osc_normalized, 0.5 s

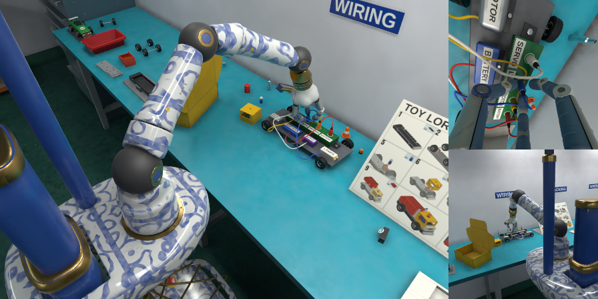R 695 29 77, 30 -5 -95, 94 -18 30, 24, tips 0 -20 146, 17 10 147, -17 10 146. Base. Camera -70 -530 790, 42 59 -69, 79 -61 -5

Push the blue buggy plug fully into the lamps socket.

[-0.004, 0.004, 0.004, 0.000, 0.000, 0.000, 0.88, 0.000, 0.044, 0.000, -0.044, -0.026, 0.001, 0.040, -0.021, 0.000, 0.000, 0.000, 0.000]
